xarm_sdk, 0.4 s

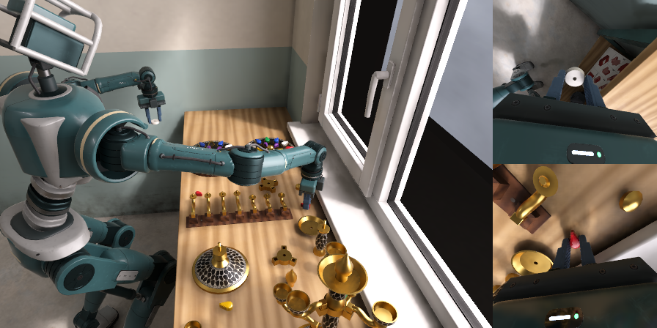R 505 -533 708, 0 0 -100, 95 31 0, 19. L 540 279 752, 0 0 -100, 90 -43 1, 36. Base. Camera -339 -916 1505, 65 50 -57, 61 -79 0
right.set_servo_cartesian([505.1, -533.4, 708.4, 179.8, 0.0, 108.3])
right.set_gripper_position(144)
left.set_servo_cartesian([540.0, 278.8, 751.5, 179.7, 0.0, 64.5])
left.set_gripper_position(282)
base.move(0.0, 0.0, 0.0)

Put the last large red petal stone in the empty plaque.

right.set_servo_cartesian([506.6, -527.4, 740.0, 179.8, 0.1, 106.6])
right.set_gripper_position(68)
left.set_servo_cartesian([540.0, 278.7, 751.6, 179.7, 0.0, 64.5])
left.set_gripper_position(205)
base.move(0.2, 0.2, 0.0)
